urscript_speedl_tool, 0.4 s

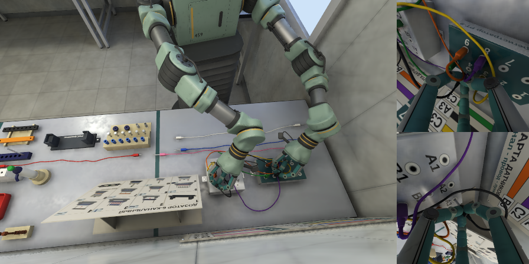R 68 666 123, -36 79 -49, -46 -61 -64, 5, tips 0 -8 142, 11 4 143, -11 3 143. L 314 695 173, -39 79 -47, 51 61 61, 0, tips 0 2 140, 11 -3 144, -11 -2 144. Base. Camera 777, 0 89 45, 100 0 0

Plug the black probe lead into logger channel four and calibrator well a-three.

speedl(in_tool([-0.001, 0.000, -0.001, 0.00, 0.00, 0.00]), a=5) # right
rq_move(232) # right
set_thumb([0.000, 0.000, 0.000]) # right
set_index([-0.002, -0.002, 0.000]) # right
set_middle([0.002, 0.000, -0.002]) # right
speedl(in_tool([-0.001, 0.010, 0.013, 0.00, 0.00, 0.00]), a=5) # left
rq_move(255) # left
set_thumb([0.000, 0.003, 0.000]) # left
set_index([0.003, -0.002, 0.003]) # left
set_middle([-0.003, 0.000, 0.003]) # left
set_base([0.000, 0.000, 0.000])
